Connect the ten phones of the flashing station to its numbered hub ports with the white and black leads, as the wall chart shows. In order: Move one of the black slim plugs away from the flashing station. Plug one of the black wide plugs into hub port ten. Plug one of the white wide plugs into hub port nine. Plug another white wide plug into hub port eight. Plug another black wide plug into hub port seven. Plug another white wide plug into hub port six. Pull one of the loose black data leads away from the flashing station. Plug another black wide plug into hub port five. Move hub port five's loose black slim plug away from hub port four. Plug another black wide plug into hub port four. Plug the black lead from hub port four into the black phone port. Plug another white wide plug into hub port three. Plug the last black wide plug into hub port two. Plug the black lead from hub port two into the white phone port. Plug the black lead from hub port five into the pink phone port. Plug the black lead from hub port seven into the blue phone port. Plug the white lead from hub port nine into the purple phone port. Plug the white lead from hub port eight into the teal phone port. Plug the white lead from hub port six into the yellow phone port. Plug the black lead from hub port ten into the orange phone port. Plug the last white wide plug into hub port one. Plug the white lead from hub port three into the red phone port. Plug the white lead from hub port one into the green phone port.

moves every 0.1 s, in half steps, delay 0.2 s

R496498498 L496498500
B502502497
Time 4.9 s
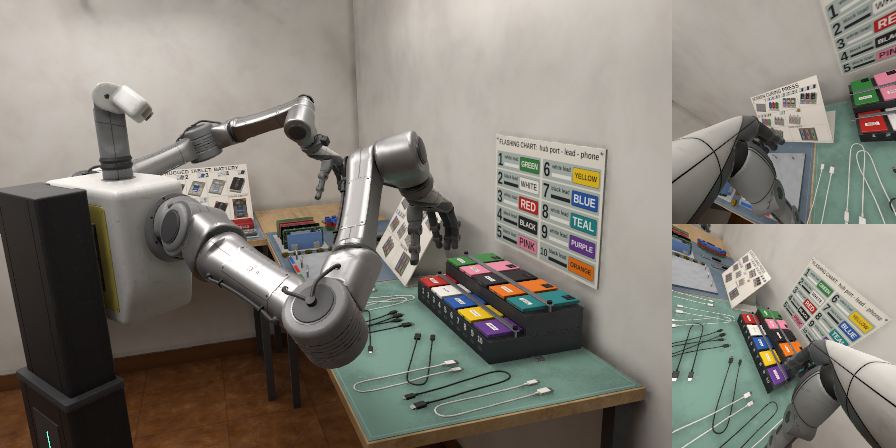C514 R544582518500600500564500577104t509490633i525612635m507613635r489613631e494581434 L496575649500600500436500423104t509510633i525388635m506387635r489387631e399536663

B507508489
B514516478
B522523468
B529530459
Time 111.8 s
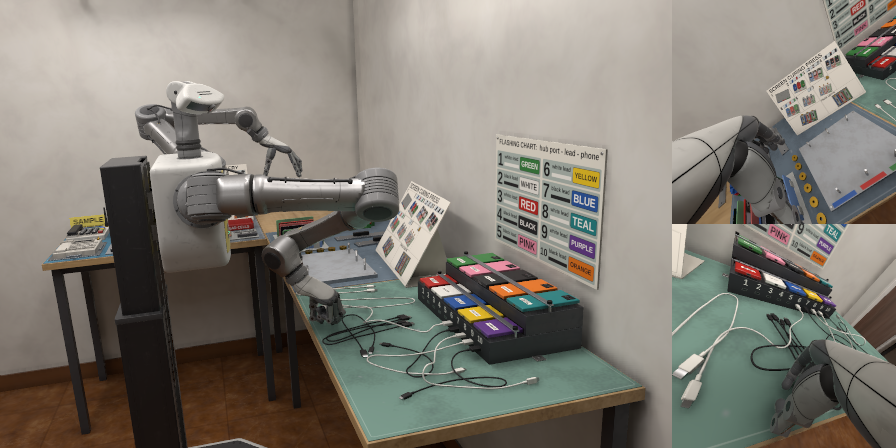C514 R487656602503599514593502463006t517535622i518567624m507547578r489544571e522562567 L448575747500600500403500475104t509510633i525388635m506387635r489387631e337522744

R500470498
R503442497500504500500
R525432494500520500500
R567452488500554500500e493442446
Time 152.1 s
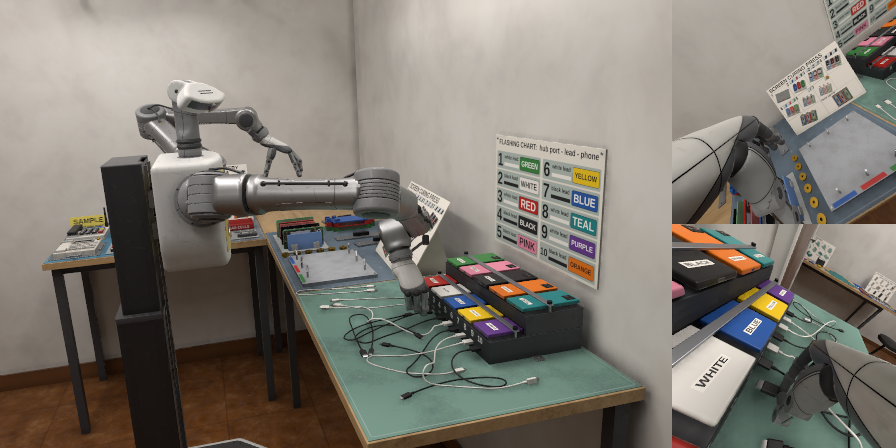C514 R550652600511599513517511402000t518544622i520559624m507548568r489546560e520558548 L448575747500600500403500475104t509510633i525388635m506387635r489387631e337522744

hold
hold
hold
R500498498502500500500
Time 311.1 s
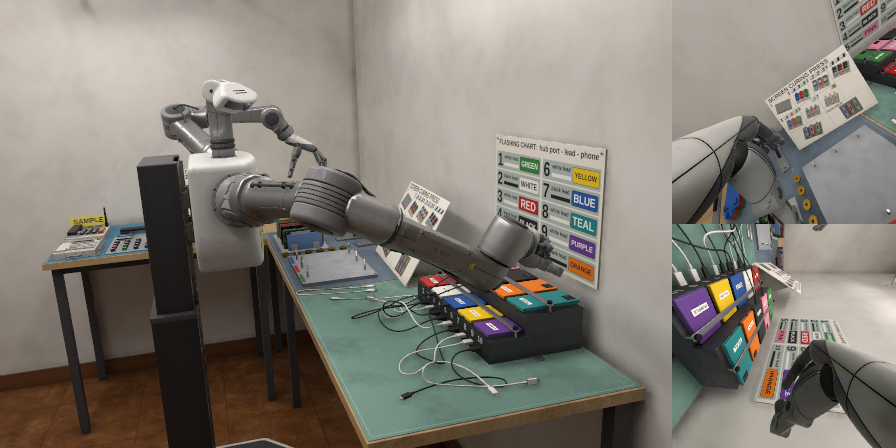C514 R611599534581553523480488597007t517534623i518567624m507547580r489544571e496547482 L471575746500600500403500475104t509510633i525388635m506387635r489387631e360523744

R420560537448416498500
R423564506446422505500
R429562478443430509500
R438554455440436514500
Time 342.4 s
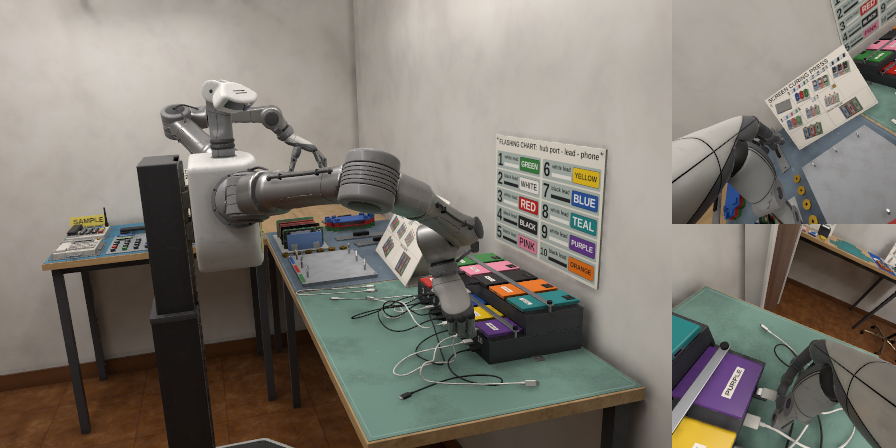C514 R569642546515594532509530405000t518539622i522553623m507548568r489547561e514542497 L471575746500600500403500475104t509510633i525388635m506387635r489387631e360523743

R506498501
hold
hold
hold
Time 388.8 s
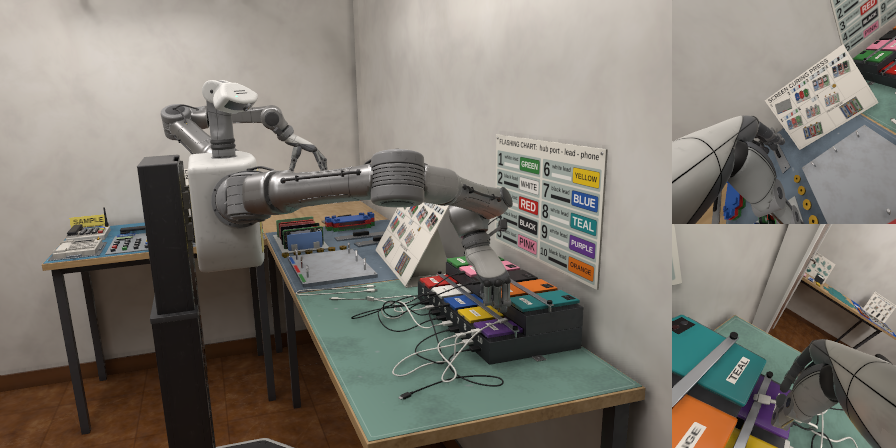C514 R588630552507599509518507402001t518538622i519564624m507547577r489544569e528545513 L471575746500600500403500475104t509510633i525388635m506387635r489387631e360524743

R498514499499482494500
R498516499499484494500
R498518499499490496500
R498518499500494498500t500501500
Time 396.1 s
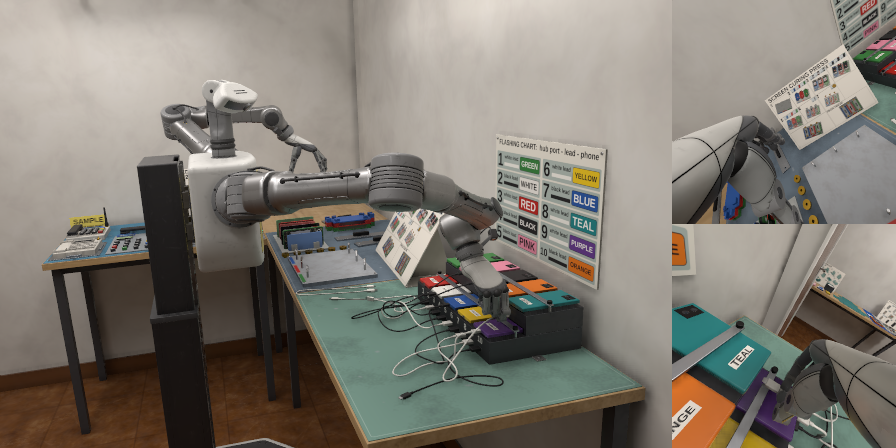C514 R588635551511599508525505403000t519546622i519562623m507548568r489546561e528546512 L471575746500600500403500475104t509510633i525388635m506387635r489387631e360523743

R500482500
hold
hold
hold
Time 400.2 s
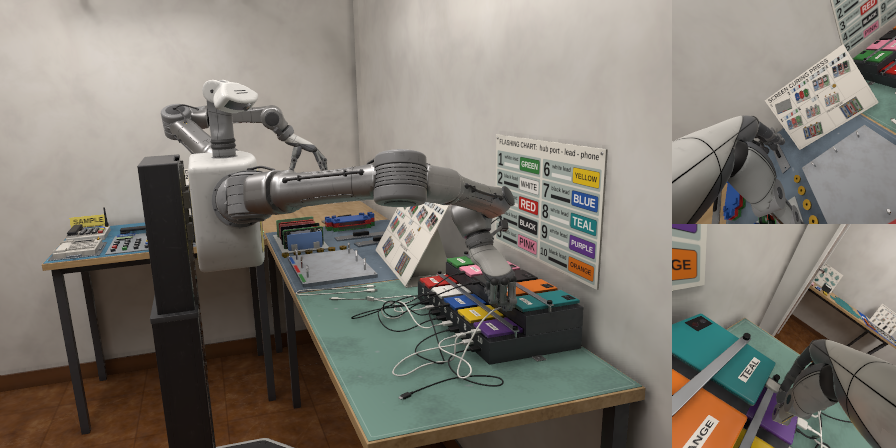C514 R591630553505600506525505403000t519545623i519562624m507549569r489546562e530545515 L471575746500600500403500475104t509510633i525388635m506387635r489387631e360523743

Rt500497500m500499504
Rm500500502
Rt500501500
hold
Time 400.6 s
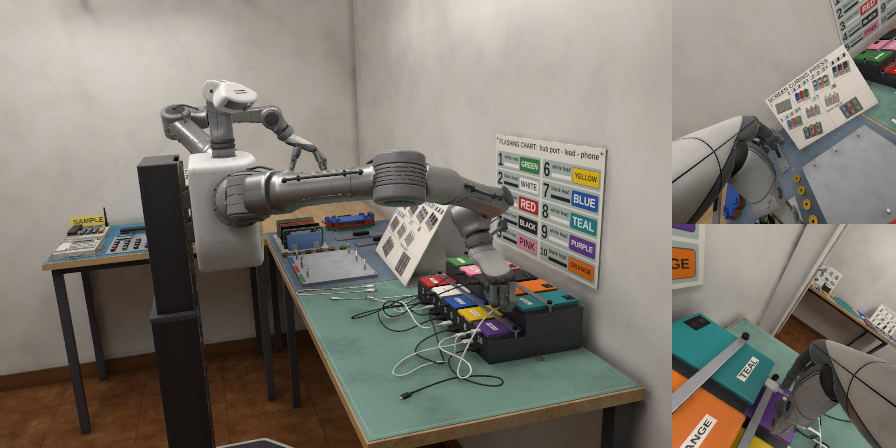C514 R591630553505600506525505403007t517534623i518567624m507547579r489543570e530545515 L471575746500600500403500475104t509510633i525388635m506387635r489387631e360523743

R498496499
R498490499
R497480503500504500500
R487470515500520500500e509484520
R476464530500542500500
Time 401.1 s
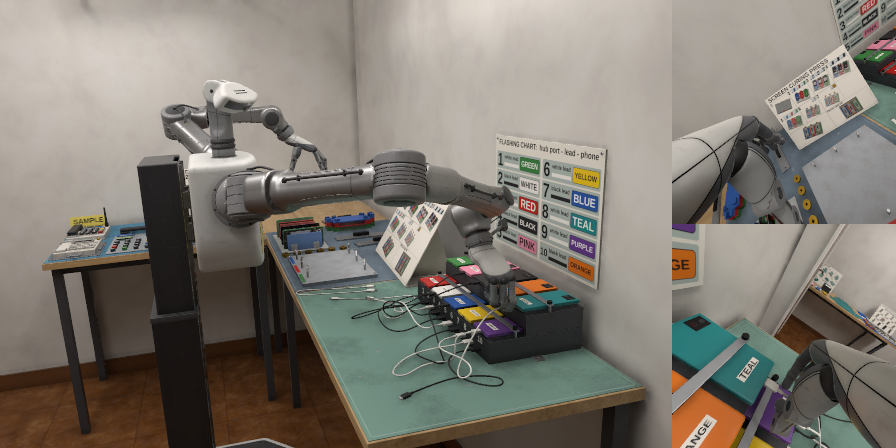C514 R591630553505600506525505403007t517535623i518567624m507547580r489543571e530545515 L471575746500600500403500475104t509510633i525388635m506387635r489387631e360523743

R462478550500566500500
R452498565500586498500
R445508573498596500500e539516579
R445508573498600500500e532504577
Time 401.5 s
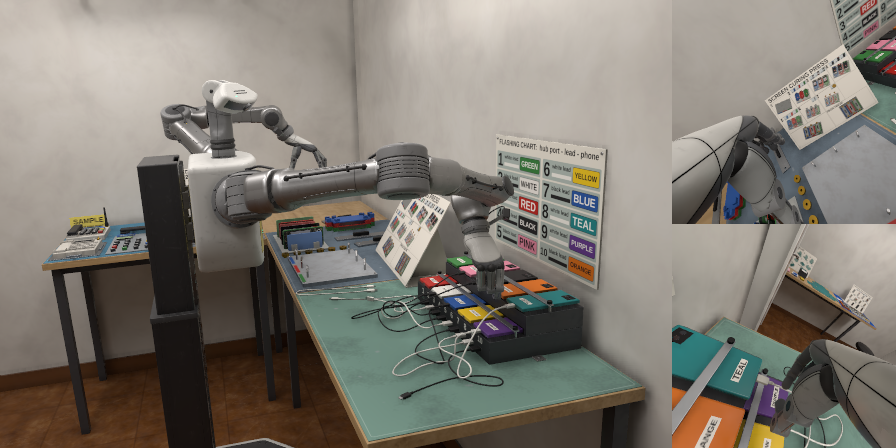C514 R586624559507600505496505400007t517535623i518567624m507547580r489543571e533543521 L471575746500600500403500475104t509510633i525388635m506387635r489387631e360524743

R447504572498600500500e524518558
R445506573498598500500e517536537
R445508573500598500500e510540518
R445510571500600502500e505534505
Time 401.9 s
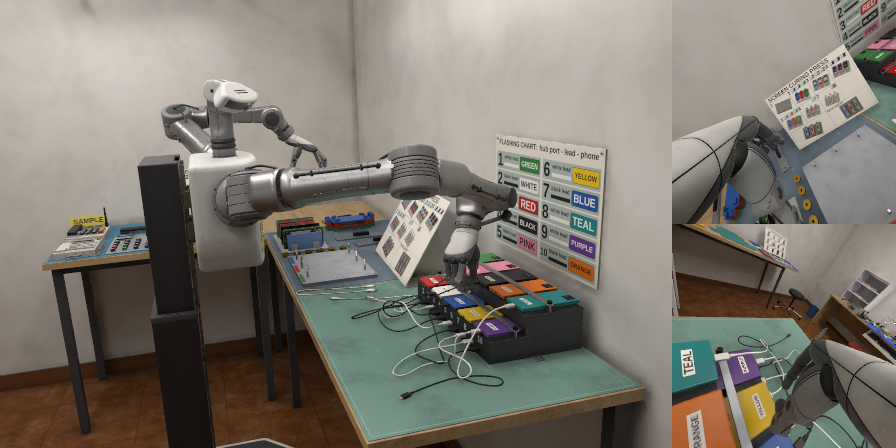C514 R576625573510600498437505422007t517535623i518567624m507547580r489543571e539546535 L471575746500600500403500475104t509510633i525388635m506387635r489387631e360523743

R447508570500600502500
R447508570500600502500
R447506570502598501500
R449506570502598501500
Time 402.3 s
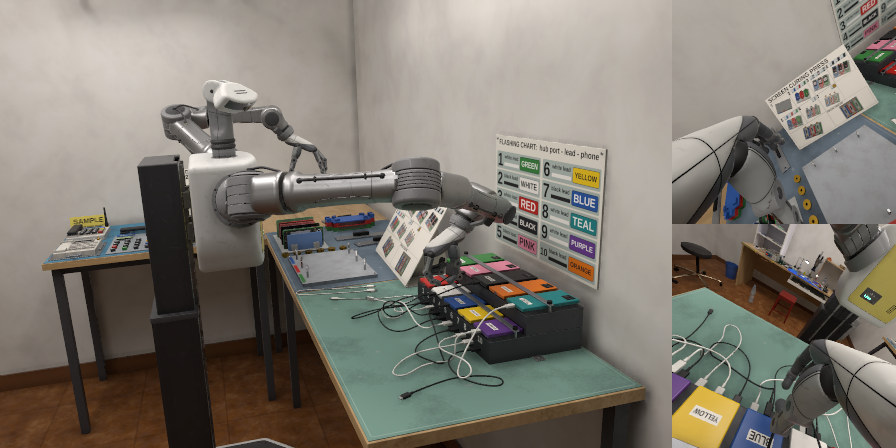C514 R563627591505599489400504494007t517535623i518567624m507547580r489543571e540552536 L471575746500600500403500475104t509510633i525388635m506387635r489387631e360524743

R448506568502600501500
R447506570502600501500
R446506568505600503500
R448506568505598503500e484476469
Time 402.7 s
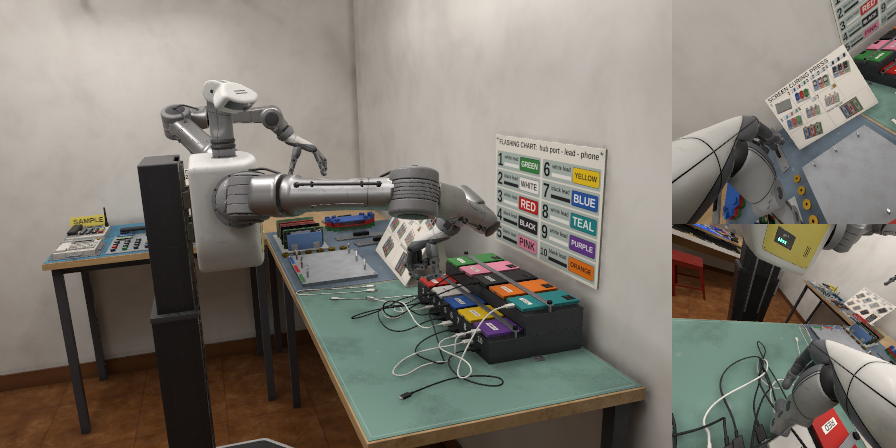C514 R552629606497599487422505562007t517535623i518567624m507547580r489543571e538555528 L471575746500600500403500475104t509510633i525388635m506387635r489387631e360524743

R451506561504590501500
R454504556504582501500e499434515
R461502550504572501500e506404550
R465502543504558499500e507380589
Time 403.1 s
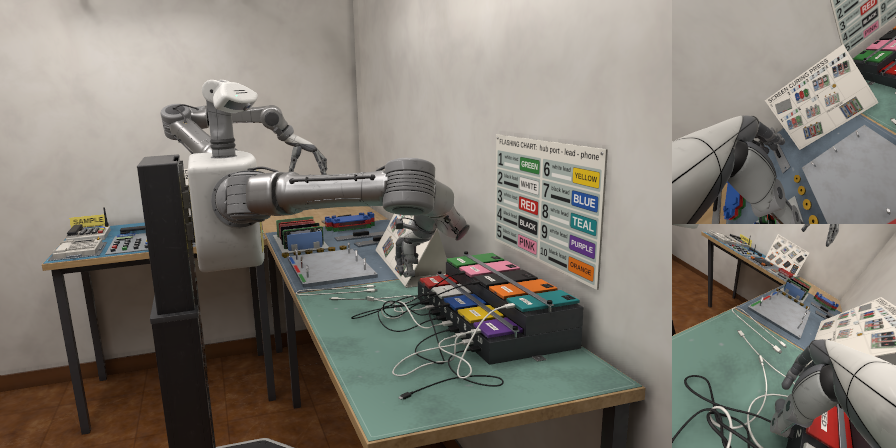C514 R541631621488599493481505598007t517535623i518567624m507547580r489543571e535549524 L471575746500600500403500475104t509510633i525388635m506387635r489387631e360523743

R466502537504548501500e497358634
R469500532504544501500e481358665
R480502527501544498500e477402647
R486520518500534498500e497478583
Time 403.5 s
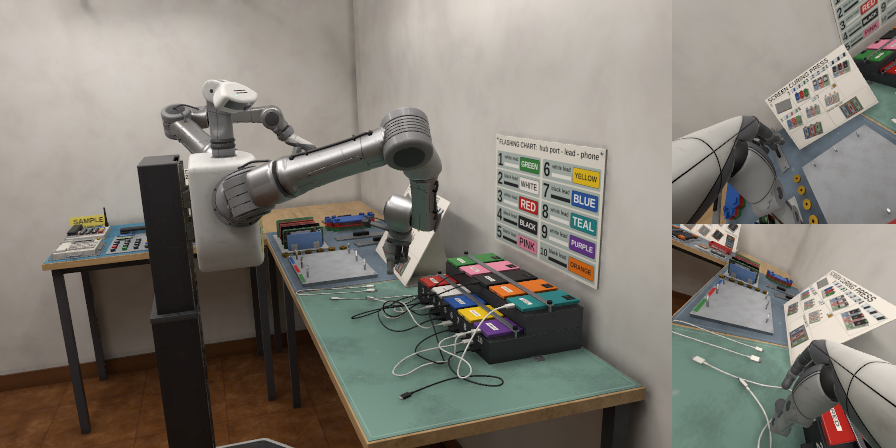C514 R533632632485599501526503596007t517535623i518567624m507547580r489543571e536524543 L471575746500600500403500475104t509510633i525388635m506387635r489387631e360523743

R492542508500526498500e516526543
R491552504500522498500e521544538
R491548506500516498500e520546532
R493542506e521550509
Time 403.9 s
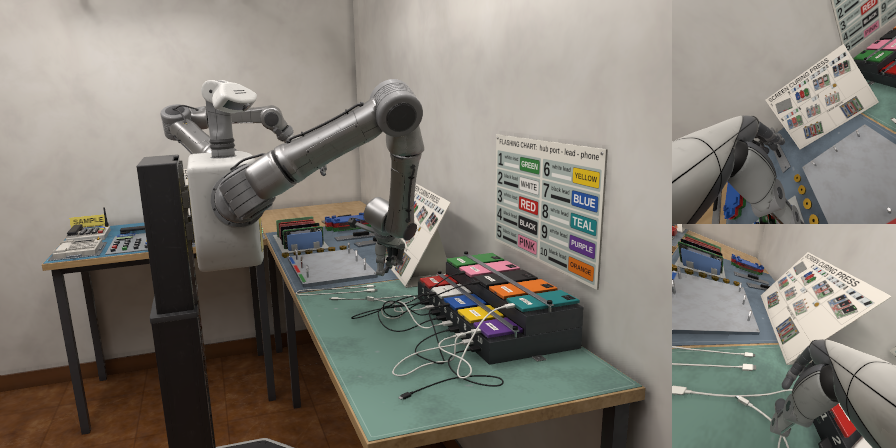C514 R530635637486599504549503587007t517535623i518567624m507547580r489543571e535515563 L470575747500600500403500475104t509510633i525388635m506387635r489387631e360523743

R494532501e518546496
R495516497
hold
hold
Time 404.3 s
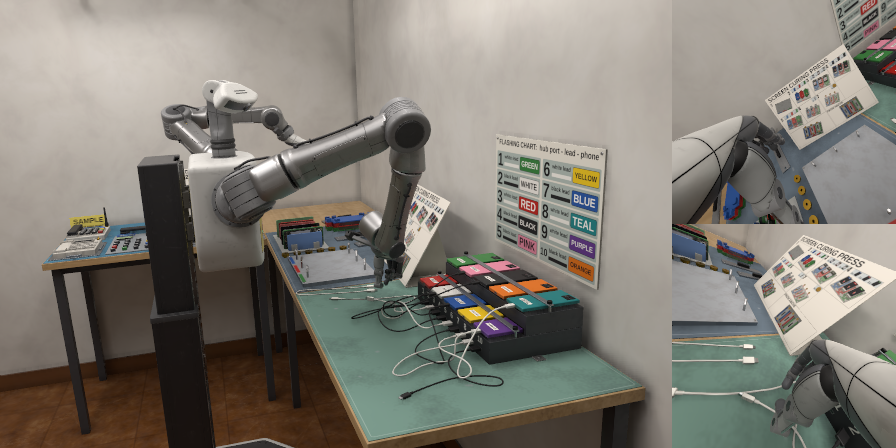C514 R529645638487599505557503582007t517535623i518567624m507547580r489543571e538524567 L471575747500600500403500475104t509510633i525388635m506387635r489387631e360523743

hold
hold
Lt500498501i500498499
Lt503481504i501489496m500492499r500497499
Lt509442502i502473486m499480496r498487496
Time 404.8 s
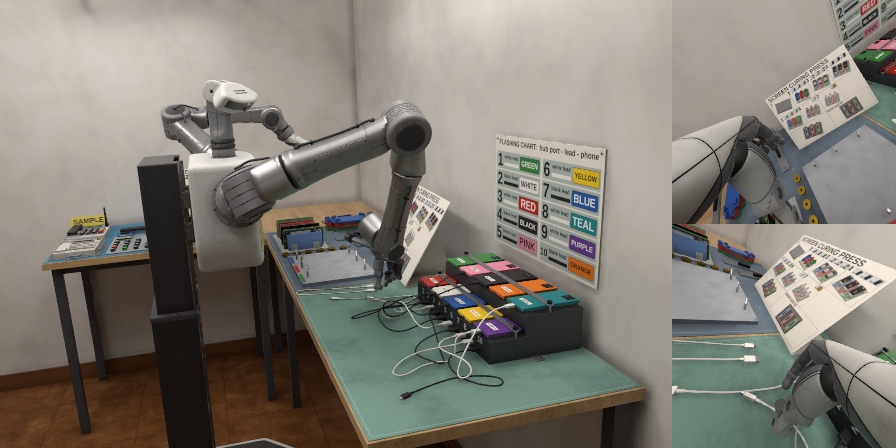C514 R529646638487599506557503582007t517535623i518567624m507547580r489543571e539525566 L471575746500600500403500475104t509510633i525388635m506387635r489387631e360523743

Lt516410485i503467479m499464488r496478491
Lt518409466i503472478m498458478r494469483
Lr494471480
Li501493492m499485487
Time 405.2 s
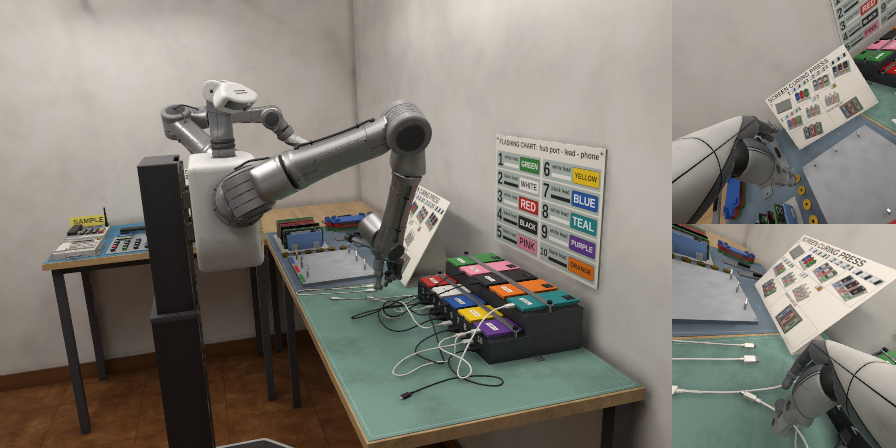C514 R529646638487599506557503582007t517535623i518567624m507547580r489543571e539525566 L471575746500600500403500475066t520440632i527358618m506358628r486369625e360523743

Lt502490490m500498498r499497497
Lt500499498i501503503m500523516r501510508
Lt499506500i503512510m500583520r503552522
Lt498513500i503525517m501614479r506599498
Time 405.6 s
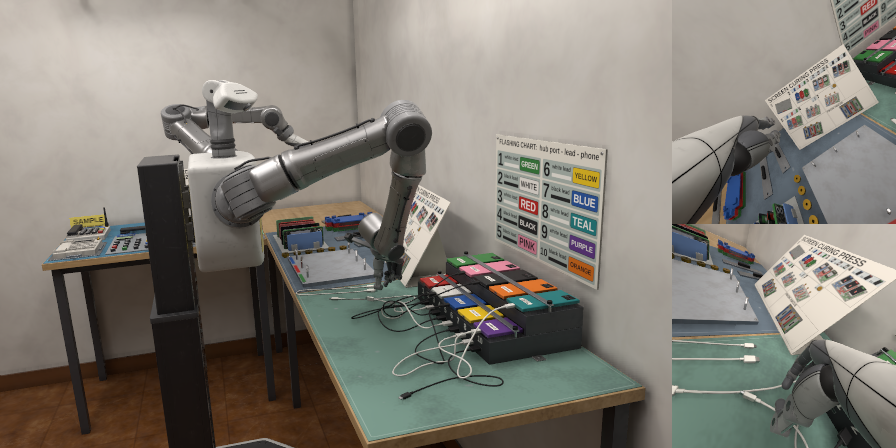C514 R529646638487599506557503582007t517535623i518567624m507547580r489543571e539525566 L471575746500600500403500475039t530398604i528350611m505336612r481346609e360523743

Lt497516502i503519512m501589439r507598450
Lt498510499i501513506r506557434
Li500504501
Lt500502499i500501500
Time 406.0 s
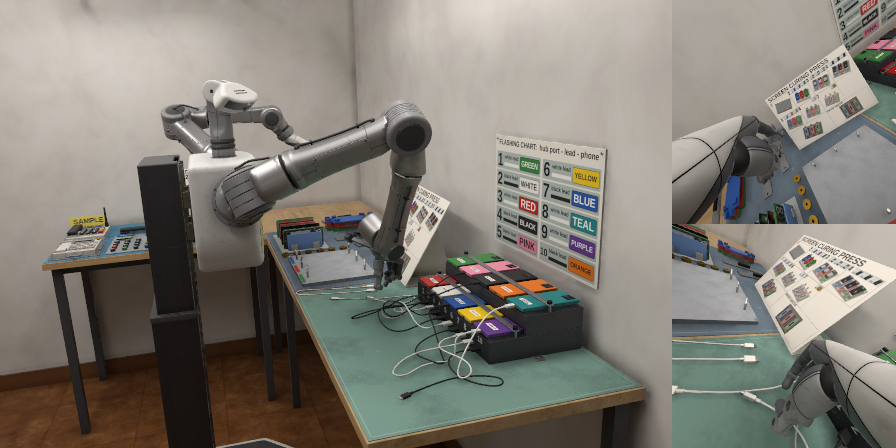C514 R529646638487599506557503582007t517535623i518567624m507547580r489543571e539525566 L471575746500600500403500475000t528410603i531377630m506456585r489458592e360523743

Lt500502499i500500499r500499496
L500502492500502500500t500502501i500499498m501500497
L506510480500506500500t500501500i500498498
L513526460501514498500i500497497
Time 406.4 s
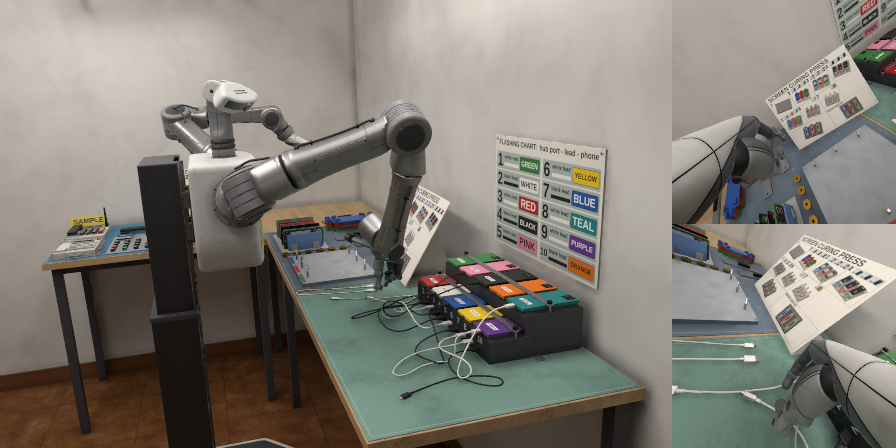C514 R529646638487599506557503582007t517535623i518567624m507547580r489543571e539525566 L471575746500600500403500475000t527414602i531384634m505457572r489459564e360523743

R500500498 L524544435501524498500t500500499m500500498
L532560416500532498500
L537568405499538496500
L538572399499540496500
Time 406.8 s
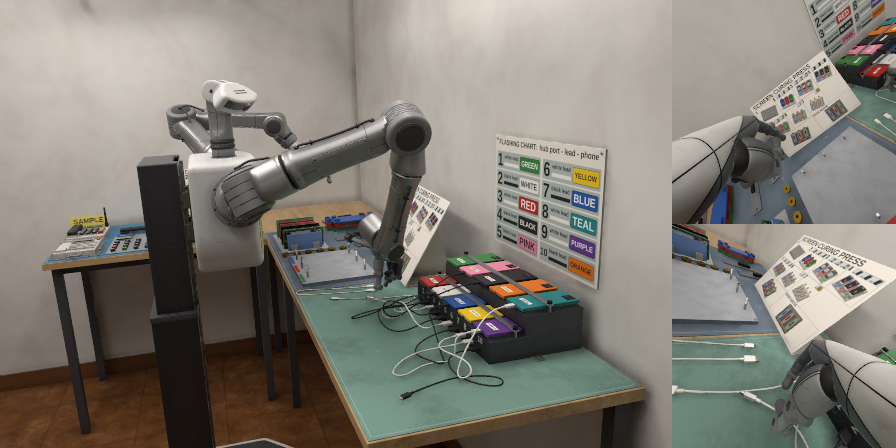C514 R529646638487599506557503582007t517535623i518567624m507547580r489543571e539525566 L475583736501600500401501489000t527414602i531383632m506457571r490459563e363524747

L537574397499540496500
L539574396499540496500
L539574396499540496500
L539574396499540496500
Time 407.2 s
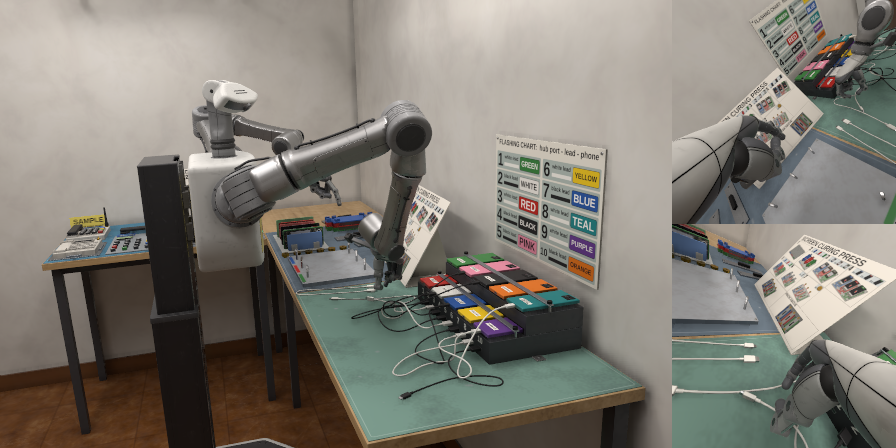C514 R529646638487599506557503582007t517535623i518567624m507547580r489543571e539525567 L484599715502600500402502518000t527414602i531382631m506457570r490459563e382526759

L539572396499540494500
L539572394499540494500e669570522
L539574396497538497500e666574506
L540574400497538497500
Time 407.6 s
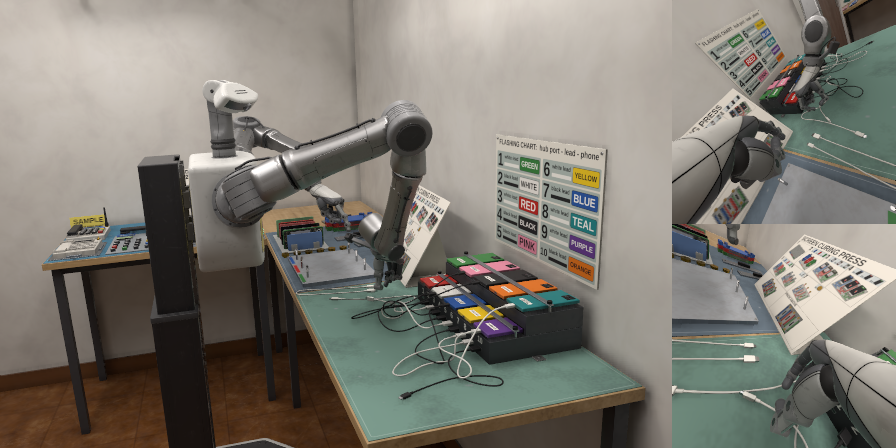C514 R529646638487599506557503582007t517535623i518567624m507547580r489543571e539525567 L493616693505600498412505546000t527414602i531382631m506457570r490459563e414537771

L540574406499534496500
L538572417499526496500
L539572431500516498500
L537568448500506498500
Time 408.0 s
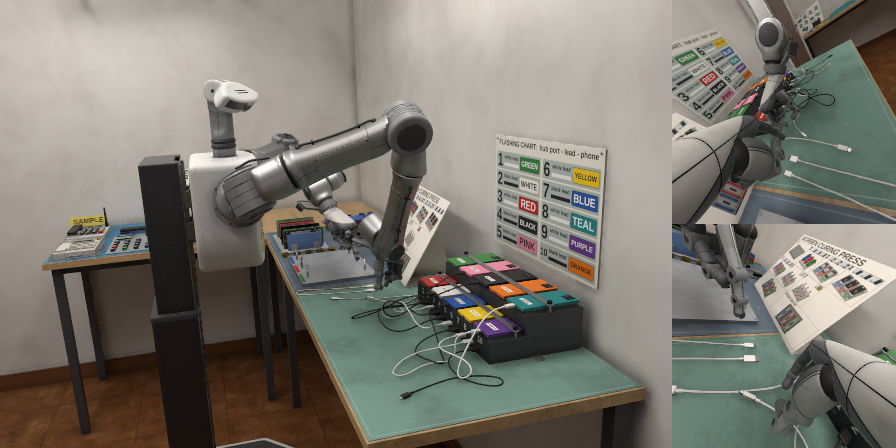C514 R529646638487599506557503582007t517535623i518567624m507547580r489543571e539525567 L501630675505600495425507566000t527414602i531382631m506457570r490459563e448554770

L532566460
L526556471
L517542484
L506528492
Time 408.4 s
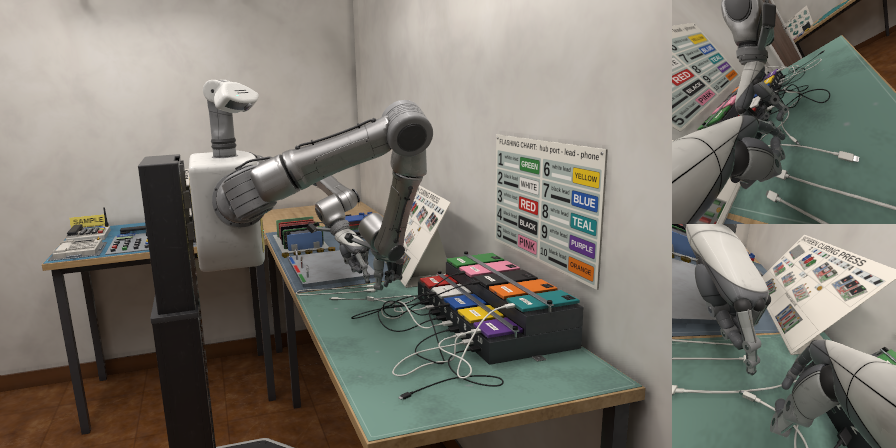C514 R529646638487599506557503582007t517535623i518567624m507547580r489543571e539525567 L508645663505600494430507571000t527414602i531382631m506457570r490459563e464570763

L501512498
L500502500
hold
hold
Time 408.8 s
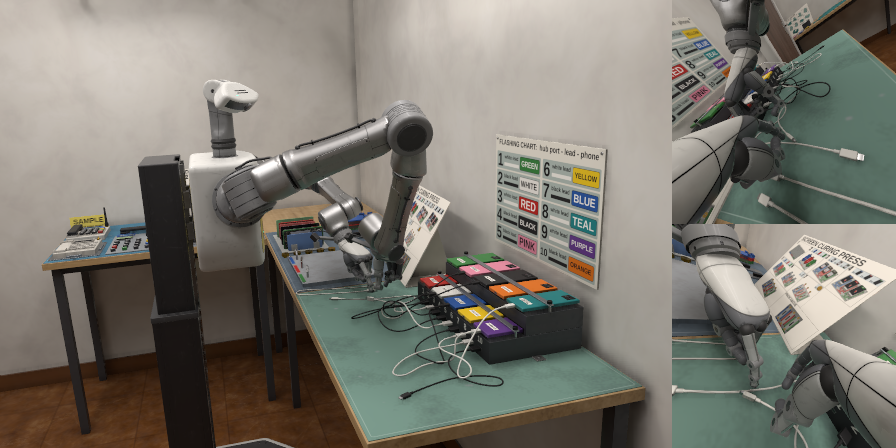C514 R529646638487599506557503582007t517535623i518567624m507547580r489543571e539525567 L511652660505600494430508571000t527414602i531382631m506457570r490459563e467576760

hold
L498504499
L497510497
L497510495
L494506493
L494502491
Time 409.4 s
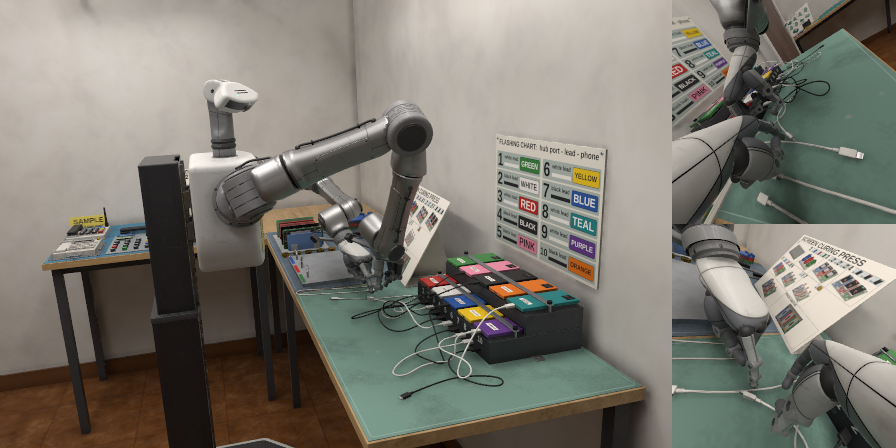C514 R529646638487599506557503582007t517535623i518567624m507547580r489543571e539525567 L511653660505600494430508571000t527414602i531382631m506457570r490459563e467577760

L493500487
L493500487
L491500490
L491500490
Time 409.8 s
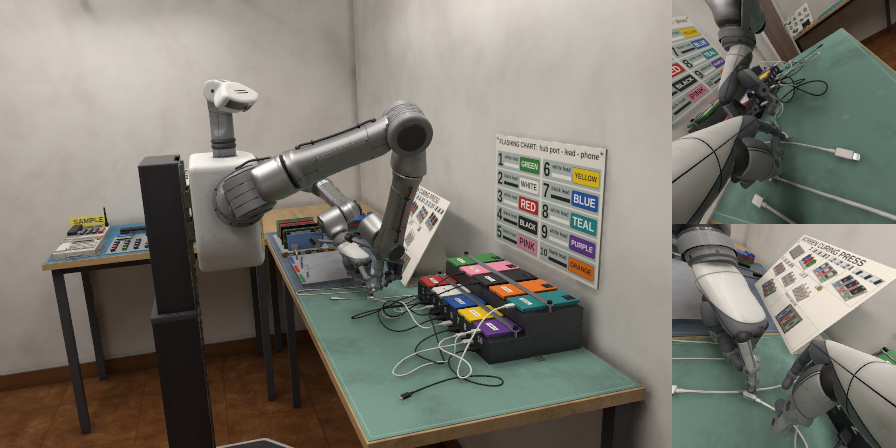C514 R529646638487599506557503582007t517535623i518567624m507547580r489543571e539525567 L510654659505600494430508571000t527414602i531382631m506457570r490459563e467579759

L493500489
L494500491500502500500i501501501
L494502493
L496502493i501500501
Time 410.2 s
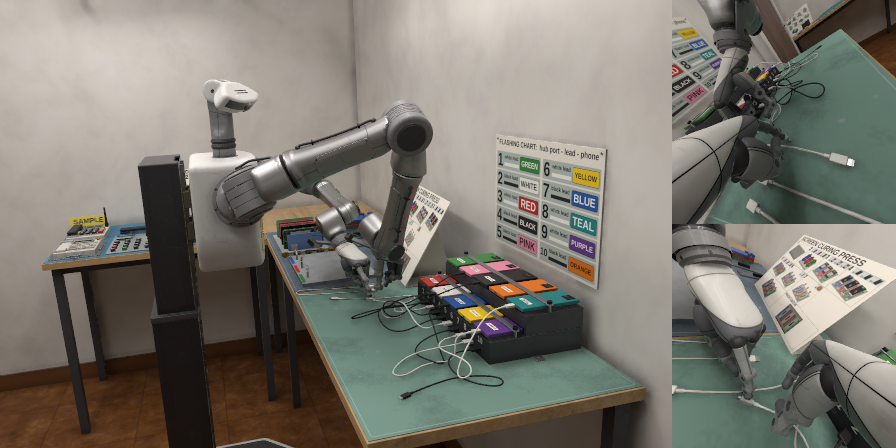C514 R529646638487599506557503582007t517535623i518567624m507547580r489543571e539525567 L509654657506600494430508571000t527414602i530382631m506457570r490459563e468581758

L497502495
Li501501500
Li501500500
hold
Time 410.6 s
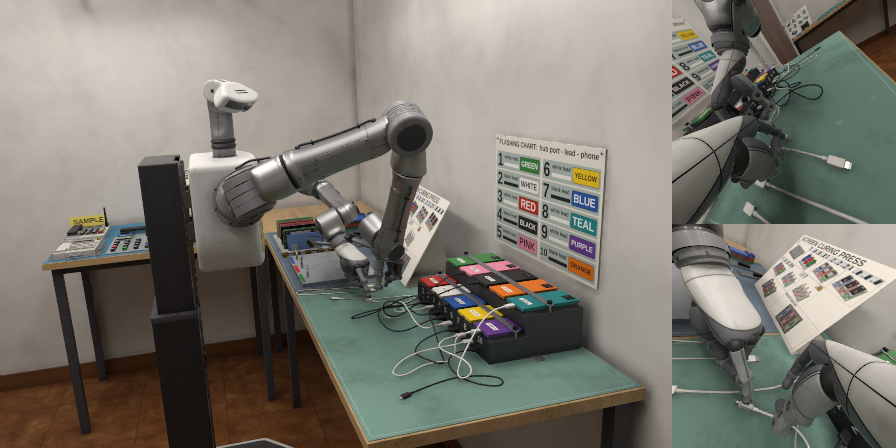C514 R529646638487599506557503582007t517535623i518567624m507547580r489543571e539525567 L508655656506600494431509572000t527414602i531380631m506457570r490459563e468582758

Li501502501
Li501501500
hold
Li501501500
L501498498i501503501
L501492496
L498492492
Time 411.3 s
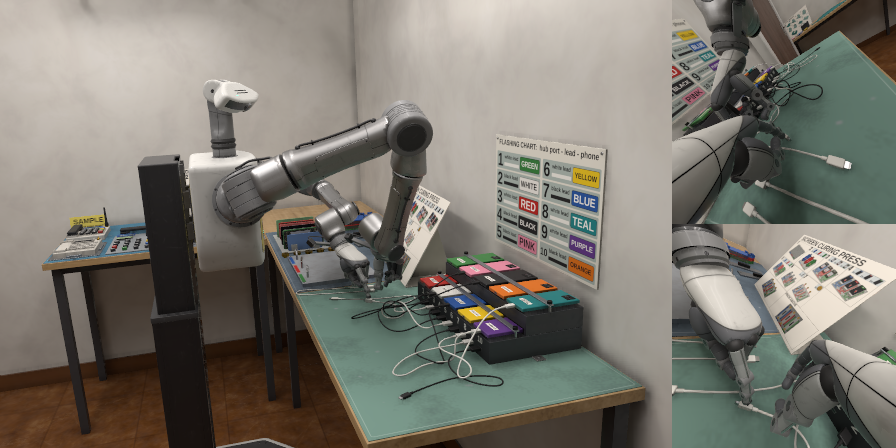C514 R529646638487599506557503582007t517535623i518567624m507547580r489543571e539525567 L508655656506600494431509572000t527414602i531380631m506457570r490459563e468582758

L496496491i500501500
L496500493i499499500
L497502495
L497504497
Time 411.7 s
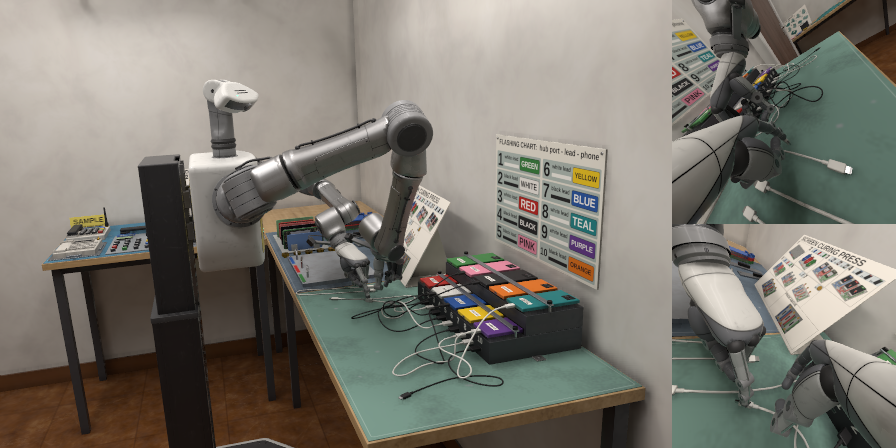C514 R529646638487599506557503582007t517535623i518567624m507547580r489543571e539525567 L508654655505600494431508572000t527414602i532383631m506457570r490459563e469582757

L498504499
Li500500499
hold
L497502495
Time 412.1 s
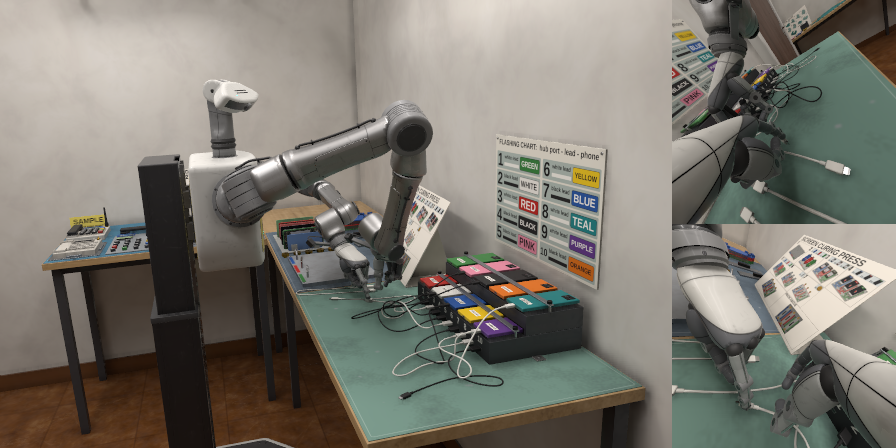C514 R529646638487599506557503582007t517535623i518567624m507547580r489543571e539525567 L508654654506600494431508572000t527414602i531381631m506457570r490459563e469583757

L496500491i499501501
L493500489i499502501
L493500489
L494502491
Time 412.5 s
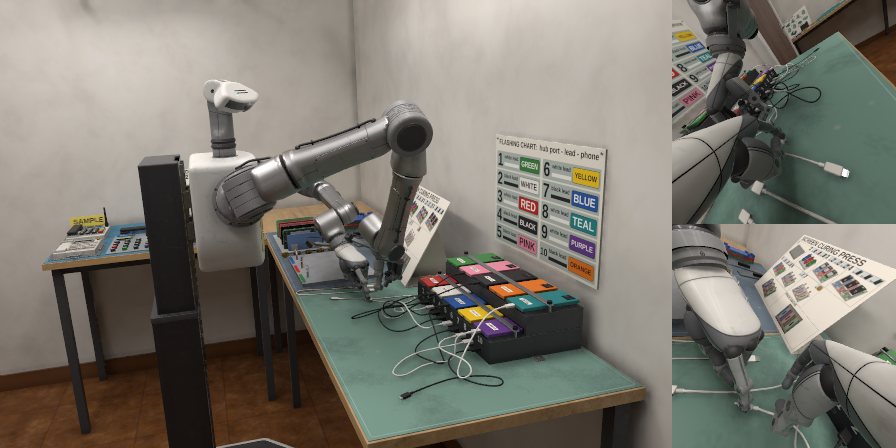C514 R529646638487599506557503582007t517535623i518567624m507547580r489543571e539525567 L508655653506600494431508572000t527414602i531381631m506457570r490459563e470584757

L496502493
L497500495
Li500502501
L498500499
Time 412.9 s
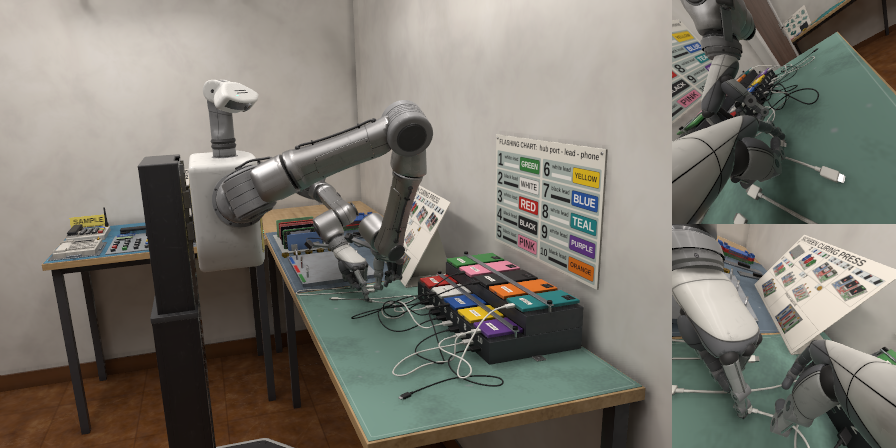C514 R529646638487599506557503582007t517535623i518567624m507547580r489543571e539525567 L507655652505600494431508572000t527414602i531381631m506457570r490459563e471585756

Li500500501
Li500499500
hold
hold
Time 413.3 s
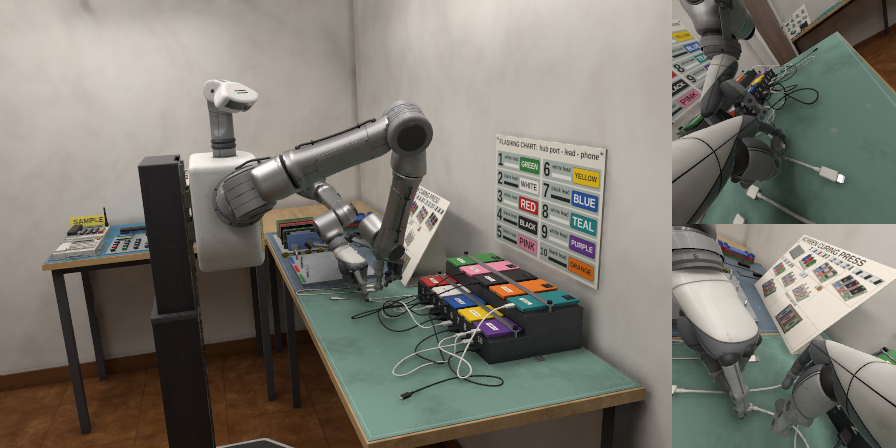C514 R529646638487599506557503582007t517535623i518567624m507547580r489543571e539525567 L507655651505600494431508572000t527414602i531382632m506457570r490459563e471585756

hold
hold
hold
hold
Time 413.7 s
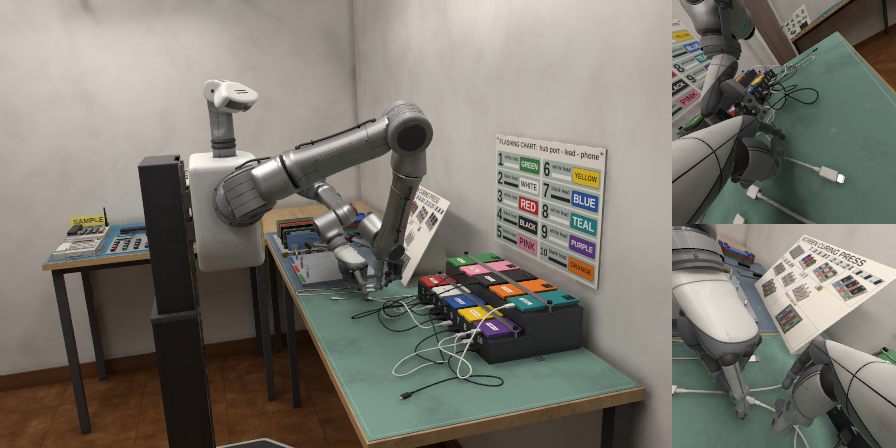C514 R529646638487599506557503582007t517535623i518567624m507547580r489543571e539525567 L507655651505600494431508572000t527414602i531382631m506457570r490459563e471585756

hold
hold
hold
hold
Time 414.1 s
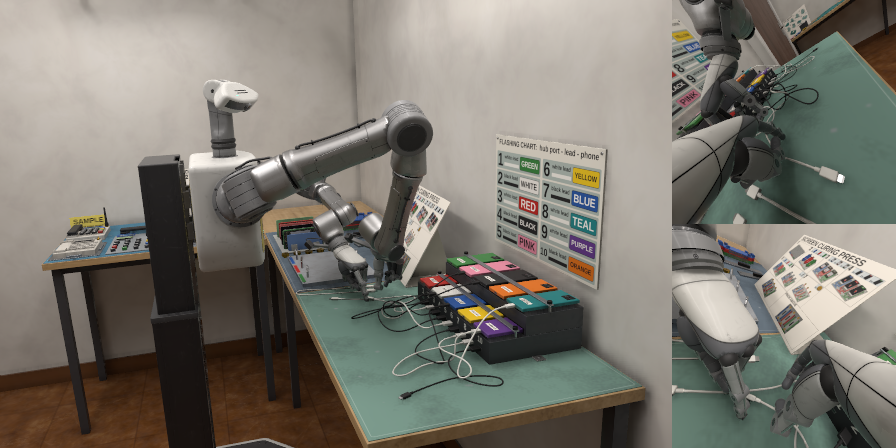C514 R529646638487599506557503582007t517535623i518567624m507547580r489543571e539525567 L507655651505600494431508572000t527414602i531382631m506457570r490459563e471585756

hold
hold
hold
hold
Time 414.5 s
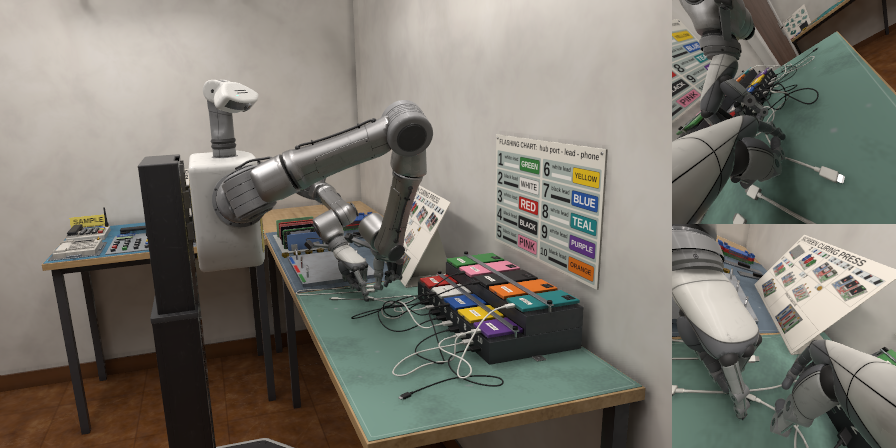C514 R529646638487599506557503582007t517535623i518567624m507547580r489543571e539525567 L507655651505600494431508572000t527414602i531382631m506457570r490459563e471585756

hold
hold
hold
hold
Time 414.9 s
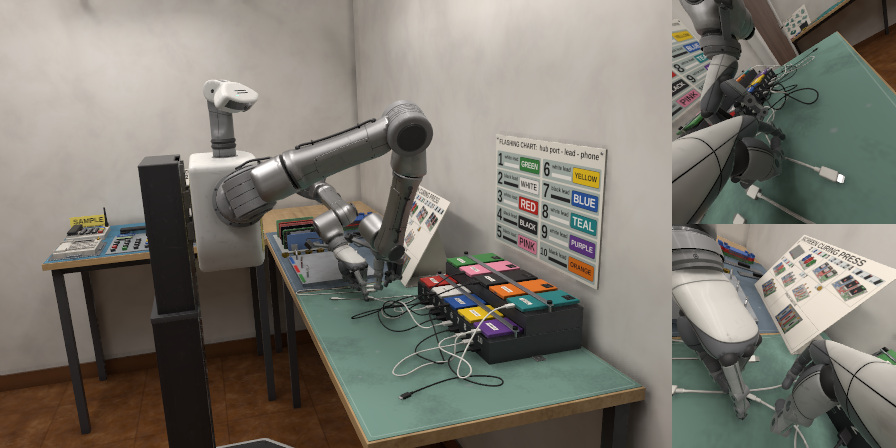C514 R529646638487599506557503582007t517535623i518567624m507547580r489543571e539525567 L507655651505600494431508572000t527414602i531382631m506457570r490459563e471585756

L499490502
L499484506
L506484515
L512490526
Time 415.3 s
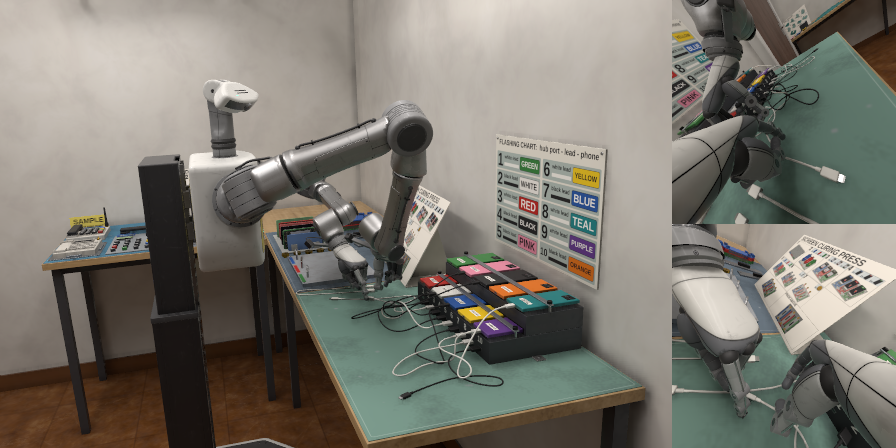C514 R529646638487599506557503582007t517535623i518567624m507547580r489543571e539525567 L507654652505600494431508572000t527414602i531382631m506457570r490459563e471585756

L515496529
L512500526
L508504517
L503508505
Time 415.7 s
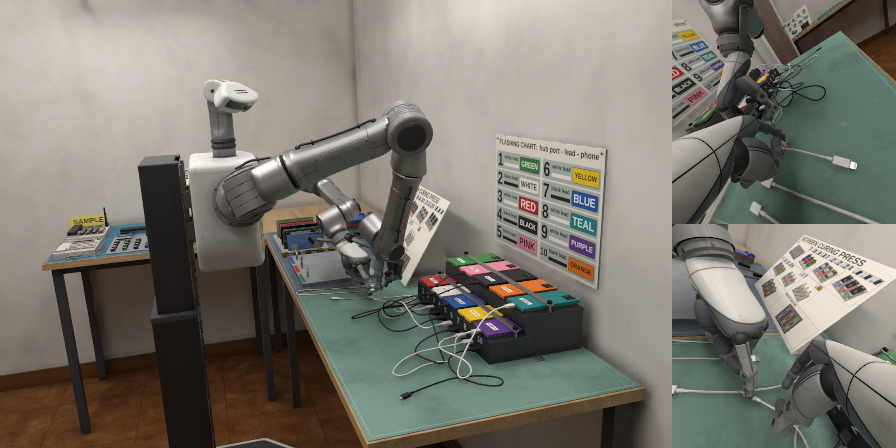C514 R529646638487599506557503582007t517535623i518567624m507547580r489543571e539525567 L510653658505600494431508572000t527414602i531382631m506457570r490459563e468580759

L500508498
L496504493
L494502491
L494502491
